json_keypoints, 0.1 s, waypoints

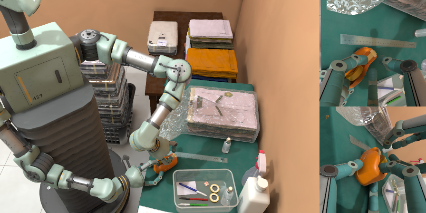R 434 259 32, 3 99 -17, 87 6 49, 39, tips 0 -30 146, 17 10 142, -27 18 146. L 437 325 81, 3 53 -85, 10 84 53, 22, tips 0 19 147, 16 -9 147, -16 -9 147. Camera 938 -85 1101, -55 39 -74, 58 81 0
{"right": {"points": [430.0, 141.1, 52.2, 408.1, 257.8, 17.9, 459.0, 261.1, 46.7], "thumb": [0.0, -29.9, 145.8], "index": [16.6, 10.1, 141.7], "middle": [-27.0, 18.1, 146.3]}, "left": {"points": [434.0, 261.1, 182.7, 439.1, 342.2, 92.0, 434.9, 307.0, 69.9], "thumb": [0.0, 19.1, 146.5], "index": [16.5, -9.5, 146.5], "middle": [-16.2, -9.2, 146.6]}}

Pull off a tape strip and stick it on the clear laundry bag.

{"right": {"points": [429.6, 142.3, 51.3, 413.9, 259.1, 19.9, 452.0, 261.8, 41.5], "thumb": [0.0, -13.8, 140.0], "index": [11.7, 6.6, 141.5], "middle": [-7.3, 2.7, 137.3]}, "left": {"points": [434.8, 258.4, 169.4, 437.9, 342.3, 81.2, 436.7, 307.7, 58.0], "thumb": [0.0, 18.3, 146.7], "index": [16.9, -9.8, 146.5], "middle": [-16.2, -9.1, 146.6]}}
